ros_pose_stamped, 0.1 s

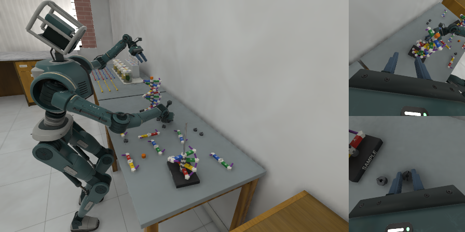R 617 31 799, 31 65 -69, 90 -43 0, 24. L 479 413 1132, 55 -46 -70, -64 -77 0, 44. Base. Camera 412 -1098 1429, 19 87 -46, 98 -20 4
right_pose: {position: {x: 0.6171, y: 0.0309, z: 0.7990}, orientation: {x: -0.778, y: -0.491, z: -0.332, w: 0.209}}
right_gripper: {position: 0.0240}
left_pose: {position: {x: 0.4793, y: 0.4125, z: 1.1315}, orientation: {x: 0.866, y: -0.313, z: 0.366, w: 0.133}}
left_gripper: {position: 0.0444}
base: {forward: 0.0000, left: 0.0000, turn_left: 0.000}

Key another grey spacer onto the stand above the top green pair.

right_pose: {position: {x: 0.6166, y: 0.0296, z: 0.8040}, orientation: {x: -0.778, y: -0.491, z: -0.332, w: 0.209}}
right_gripper: {position: 0.0150}
base: {forward: 0.0001, left: -0.0001, turn_left: 0.000}
